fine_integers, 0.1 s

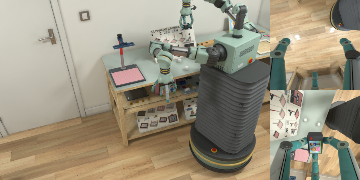R 467 43 401, 0 0 -100, -85 52 0, 42, tips 0 -28 147, 26 15 146, -24 15 146. L 49 608 253, 0 0 -100, 0 -100 0, 142, tips 0 82 147, 71 -41 147, -71 -41 147. Base. Camera -923 1432 1216, 68 -43 -59, -57 -82 -7
46716,4273,40133,-15406,27375,-7,4174,0,-2826,14652,2593,1457,14628,-2447,1485,14584,4862,60777,25250,31405,1,-26,14210,0,8199,14658,7111,-4100,14653,-7110,-4101,14653,0,0,0

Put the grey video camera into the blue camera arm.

46770,4328,40098,-15497,27340,-7,2675,100,-1125,14052,745,18,13727,-947,385,13884,4917,60830,25208,31400,1,-32,14210,0,8202,14656,7113,-4101,14652,-7112,-4103,14652,619,3364,-174
